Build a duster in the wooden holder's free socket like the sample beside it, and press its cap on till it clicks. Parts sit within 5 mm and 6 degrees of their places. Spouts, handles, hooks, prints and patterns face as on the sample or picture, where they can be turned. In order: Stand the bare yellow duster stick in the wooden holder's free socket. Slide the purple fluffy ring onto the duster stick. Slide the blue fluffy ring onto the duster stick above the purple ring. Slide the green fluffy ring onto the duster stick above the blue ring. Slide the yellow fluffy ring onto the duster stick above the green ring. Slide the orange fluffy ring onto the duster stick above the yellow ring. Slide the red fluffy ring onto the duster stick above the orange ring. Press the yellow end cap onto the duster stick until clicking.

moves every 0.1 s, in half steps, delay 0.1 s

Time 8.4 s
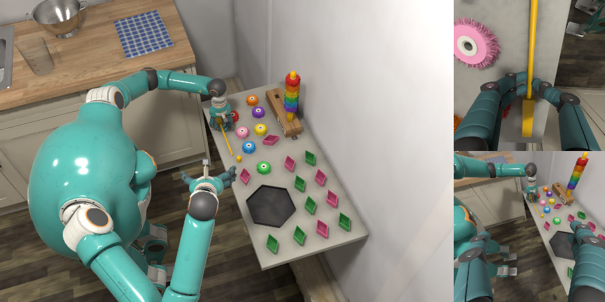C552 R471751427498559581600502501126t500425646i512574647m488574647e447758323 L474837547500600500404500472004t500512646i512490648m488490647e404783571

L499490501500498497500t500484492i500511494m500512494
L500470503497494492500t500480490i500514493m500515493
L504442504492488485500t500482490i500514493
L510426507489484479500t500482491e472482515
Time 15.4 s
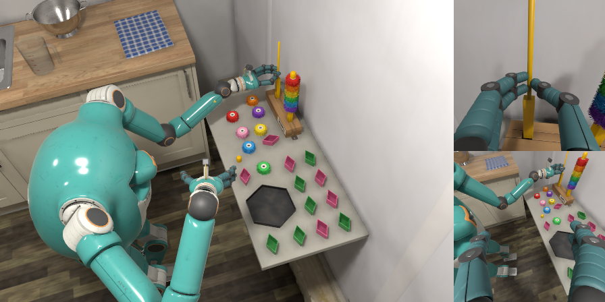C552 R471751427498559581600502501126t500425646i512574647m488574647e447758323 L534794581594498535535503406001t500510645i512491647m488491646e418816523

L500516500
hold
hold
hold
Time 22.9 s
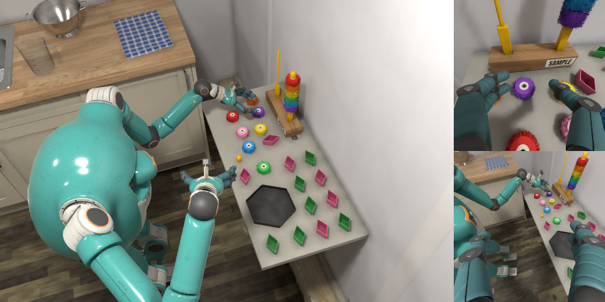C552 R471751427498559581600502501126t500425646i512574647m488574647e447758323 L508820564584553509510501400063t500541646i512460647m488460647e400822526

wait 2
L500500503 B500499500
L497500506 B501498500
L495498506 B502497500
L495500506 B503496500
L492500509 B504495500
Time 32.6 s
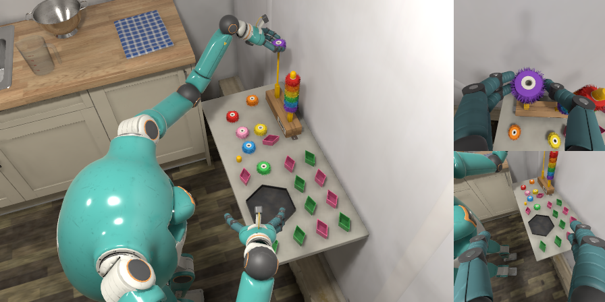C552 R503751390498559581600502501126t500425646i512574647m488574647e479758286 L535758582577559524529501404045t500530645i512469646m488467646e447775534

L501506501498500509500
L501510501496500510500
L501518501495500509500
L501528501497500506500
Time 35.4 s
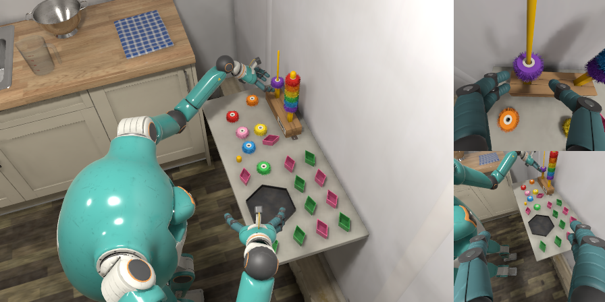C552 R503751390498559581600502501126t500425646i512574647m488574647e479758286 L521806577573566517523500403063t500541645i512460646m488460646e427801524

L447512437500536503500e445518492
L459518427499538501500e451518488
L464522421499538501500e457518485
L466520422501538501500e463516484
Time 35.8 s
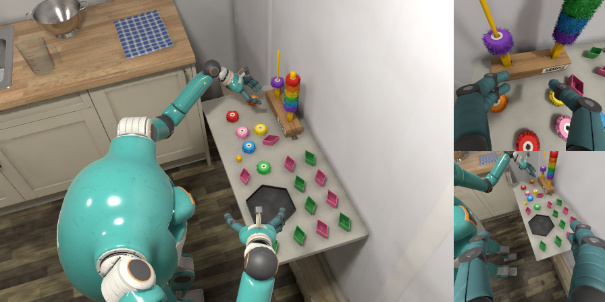C552 R503751390498559581600502501126t500425646i512574647m488574647e479758286 L511809561575567497496501400063t500541645i512460646m488460646e416804522

L467524423501538501500
L469524422499538501500
L469522422499538501500
L469522422500538503500e474510484
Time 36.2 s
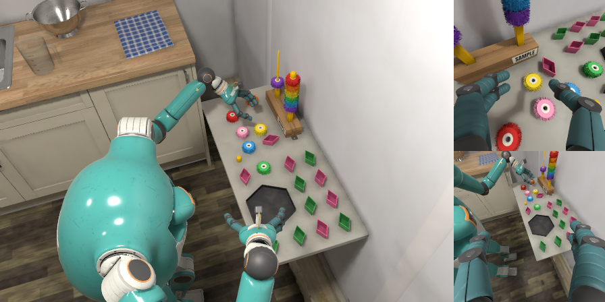C552 R503751390498559581600502501126t500425646i512574647m488574647e479758286 L504814544570567478469501405063t500541645i512460646m488460646e408807519

L472526425500538503500e481512482
L476528429499536501500
L481530438499534501500
L487530452500530503500
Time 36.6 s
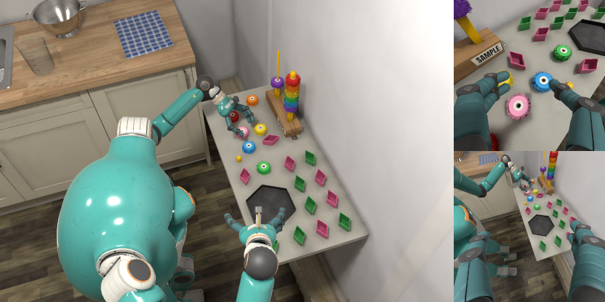C552 R503751390498559581600502501126t500425646i512574647m488574647e479758286 L498820528561568460445500416063t500541645i512460646m488460646e404809516

L494526468501524501500
L499522480500518500500
L501516490500512500500
L504512496500508500500
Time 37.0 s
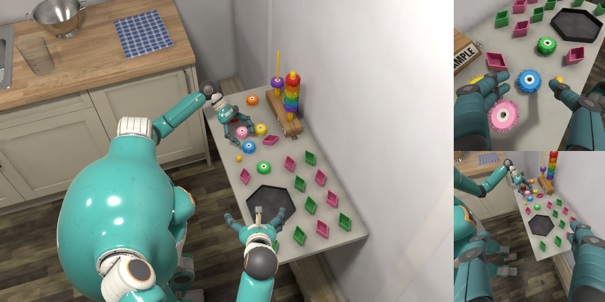C552 R503751390498559581600502501126t500425646i512574647m488574647e479758286 L497825523555569452434500425063t500541645i512460646m488460646e405809516

L504508498
L501506499500504500500
hold
L500500500
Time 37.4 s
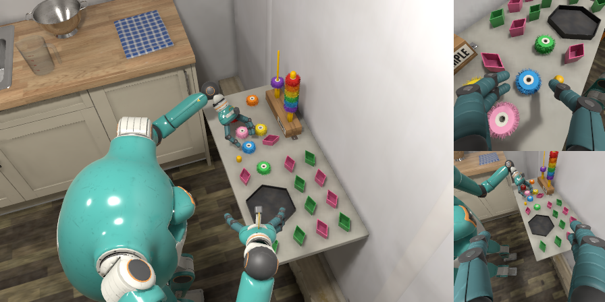C552 R503751390498559581600502501126t500425646i512574647m488574647e479758286 L498826523553569451432500427063t500541645i512460646m488460646e406809516

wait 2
L504506498
L508514494
L512526490499498501500e511514485
L517536488
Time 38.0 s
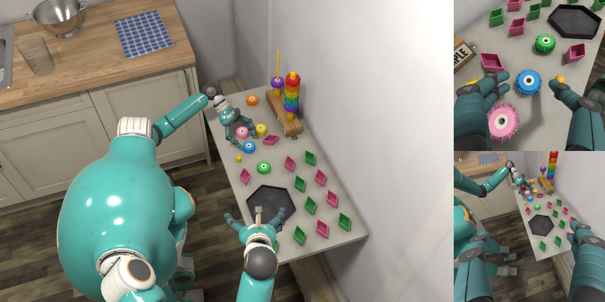C552 R503751390498559581600502501126t500425646i512574647m488574647e479758286 L499828522553569451432500427063t500541645i512460646m488460646e407810514

L514536491
L508530494499500499500t500496500i500504500m500504500
L501520499t500495500i500505500m500505500
L500512500t500495500
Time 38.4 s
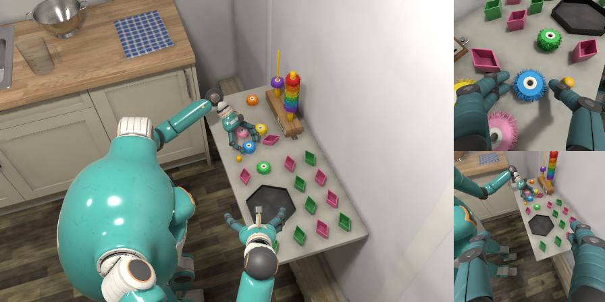C552 R503751390498559581600502501126t500425646i512574647m488574647e479758286 L501835520553568450432499427061t500539645i512462646m488461646e408812512

L500506500t500495500i500505500m500505500
Lt500495500i500505500m500505500
Lt500495500i500505500
Lt500495500i500505500
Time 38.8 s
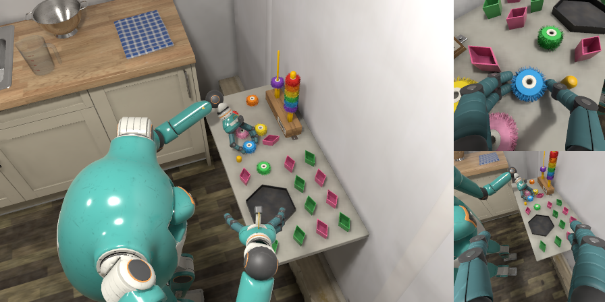C552 R503751390498559581600502501126t500425646i512574647m488574647e479758286 L501836520554568450432500426051t500534646i512467646m488465646e408812512

Lt500501500i500499500m500505500
L499500499t500501500
L499490499
L500474500t500494499i500504500m500502500
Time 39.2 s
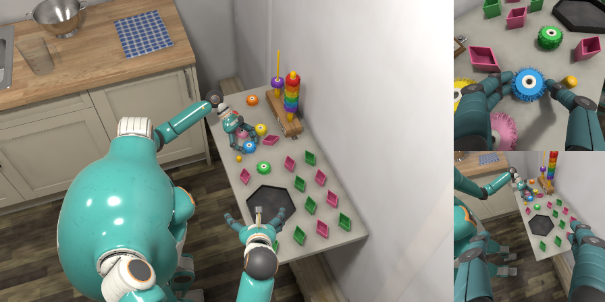C552 R503751390498559581600502501126t500425646i512574647m488574647e479758286 L501835520553568450432500426051t500535646i512466647m488467646e407812512

L502444504500498500500t500485497i500510499m500507499e506490514
L503420508500496500500t500477494i500516497m500513497e511484521
L509408519500490500500t500477493i500517496m500516496e517476529
L514404532500482500500t500477493i500519496m500518496e520472535
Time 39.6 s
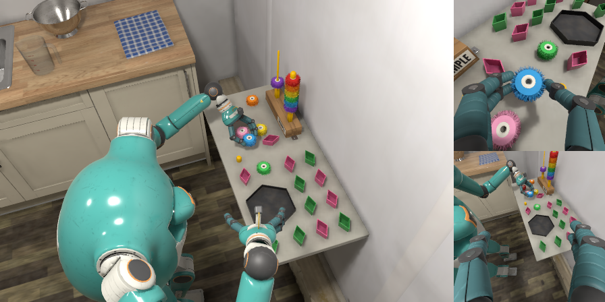C552 R503751390498559581600502501126t500425646i512574647m488574647e479758286 L502820522555568453435500424046t500531645i512468647m488467646e410809517

L520406546500474500500i500519495e523470534
L523410557500468500500e525470534
L525414561500466500500e528466534
L525418561500464500500e530464533
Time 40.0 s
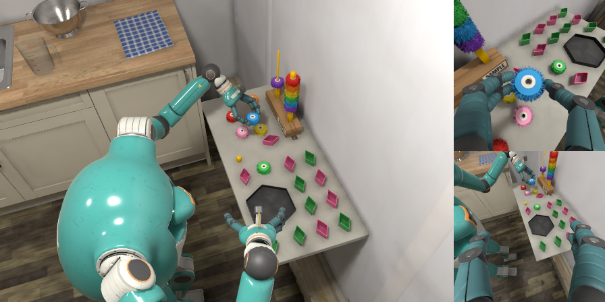C552 R503751390498559581600502501126t500425646i512574647m488574647e479758286 L507801534564569466453500412046t500531645i512468647m488468646e415802524

L529414563501464499500e532458533
L528416561501464499500e534456534
L528416561500464500500e535450533
L528418561500464500500e537446531
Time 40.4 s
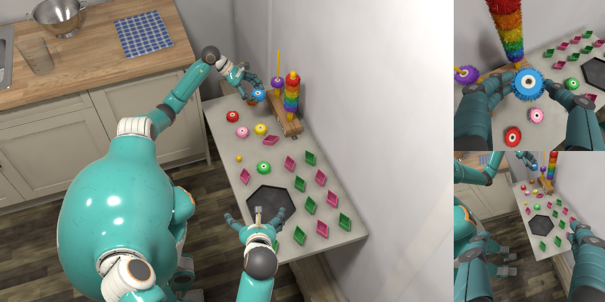C552 R503752390498559581600502501126t500425646i512574647m488574647e479758286 L514783548571569484479500402046t500531645i512468647m488468646e423792532

L528414561501466499500e537440531
L528420561501466501500e536438528
L529418563501464499500e538432527
L535420565501464499500e539430523
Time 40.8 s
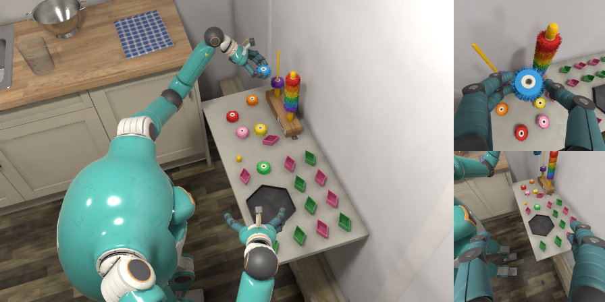C552 R503751390498559581600502501126t500425646i512574647m488574647e479758286 L520764562573568503504501400046t500531645i512468647m488468646e431778538

L544438570500468500500e545432517
L552452573500472500500e548434509
L554478566501478499500
L549500553501484499500
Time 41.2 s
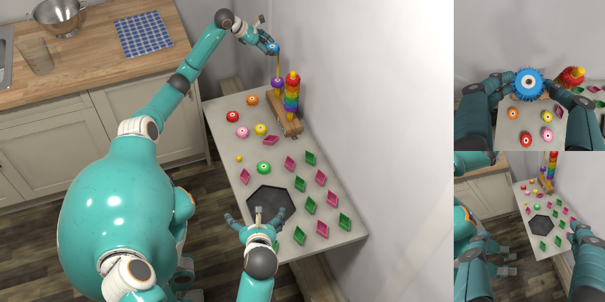C552 R503751390498559581600502501126t500425646i512574647m488574647e479758286 L530754577570569518524501403046t500531645i512468647m488468646e441764540

L534514534501490499500
L518518516
L509518505
L501514501
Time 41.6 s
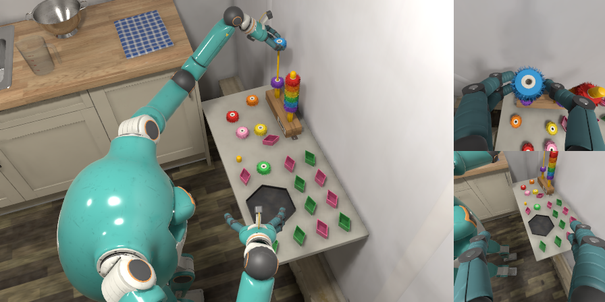C552 R503751390498559581600502501126t500425646i512574647m488574647e479758286 L535757582570568522529501404046t500531645i512468647m488468646e444763539

L500508500
hold
hold
L499506499499500504500
L497514500497500506500
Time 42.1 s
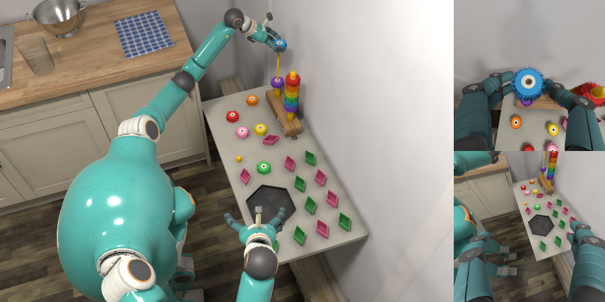C552 R503751390498559581600502501126t500425646i512574647m488574647e479758286 L535758582570568522529501404046t500531645i512468647m488468646e443763539

L497524500
L499538501
L500560500e491540492
L500578500e488552486
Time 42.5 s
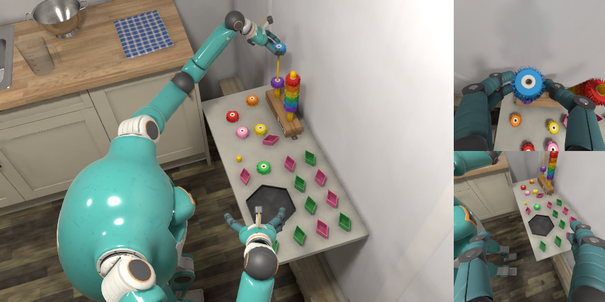C552 R503751390498559581600502501126t500425646i512574647m488574647e479758286 L535765582568570521529501404046t500531645i512468647m488468646e442768539

L500594500e482556487
L499598501e481554485
L500596500499498501500e482550484
L500588500t500483496i500514497m500514497e485544484
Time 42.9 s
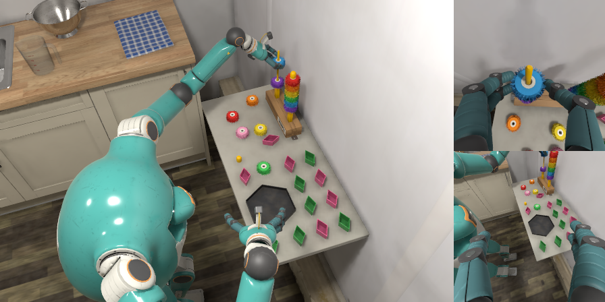C552 R503751390498559581600502501126t500425646i512574647m488574647e479758286 L535785582568570521529501404046t500531645i512468647m488468646e438779535

L499572499t500494499i500505499m500505499e488534486
L500548500t500501500i500499500m500499500e493524490
L500526500t500502500i500498500m500498500
L500516500t500503500i500497500m500497500
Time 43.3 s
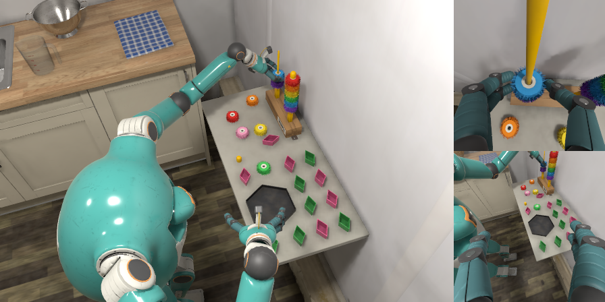C552 R503751390498559581600502501126t500425646i512574647m488574647e479758286 L535798582568571521529500404049t500533646i512467647m488466647e436785533

L500504500t500504500i500496500m500496500
Lt500508500i500493500m500493500
Li500495500m500495500
Lt500504500m500497500
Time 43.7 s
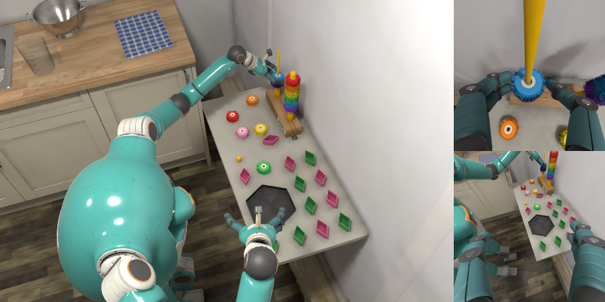C552 R503751390498559581600502501126t500425646i512574647m488574647e479758286 L535799582568570521529500404059t500538646i512462647m488461647e436785533

L499500499
L487498496
L471496493
L446494485500504500500
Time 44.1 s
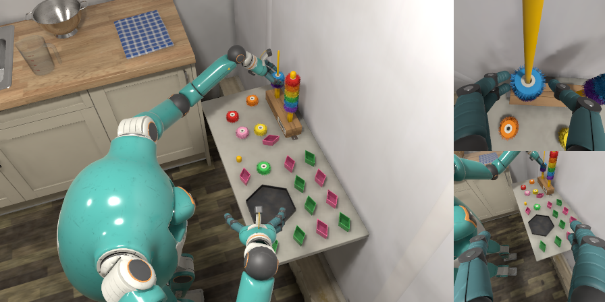C552 R504751390498559581600502501126t500425646i512574647m488574647e479758286 L533799581568571521529500404063t500541646i512460647m488460647e433786533

L425494472500508500500e429526497
L430504443500514497500e427538484
L449514417500520497500e433542476
L468524402500524497500e447542472
